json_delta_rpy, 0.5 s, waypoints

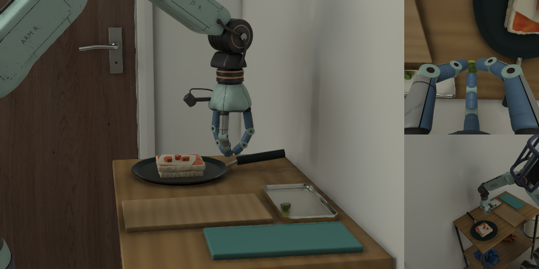R 508 179 86, 1 0 -100, 53 85 0, 13, tips 0 -15 146, 13 8 146, -12 7 146. Base. Camera 143 -1168 457, 21 95 -24, 98 -22 0

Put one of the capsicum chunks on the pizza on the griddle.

{"arm": {"position": {"x": -88.4, "y": 108.2, "z": 2.2}, "rotation": {"roll": -0.1, "pitch": 0.7, "yaw": 2.2}, "grip": 0.07, "thumb": {"thumb_x": 0.0, "thumb_y": 1.4, "thumb_z": -0.5}, "index": {"index_x": -1.3, "index_y": -1.3, "index_z": -0.8}, "middle": {"middle_x": 1.1, "middle_y": -0.5, "middle_z": -0.4}}}
